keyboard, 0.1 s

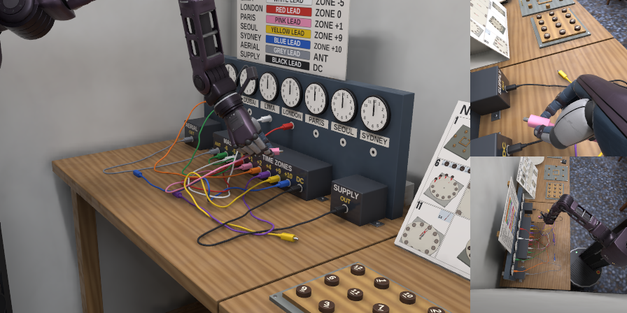R 74 359 1158, 64 71 29, 4 34 -94, 2, tips 13 29 104, 14 49 105, 6 38 53, -9 36 47, -18 35 43. Base. Camera 492, 0 31 95, 100 0 0

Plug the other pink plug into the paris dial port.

> d12 r2 w17 i1 q6 x2
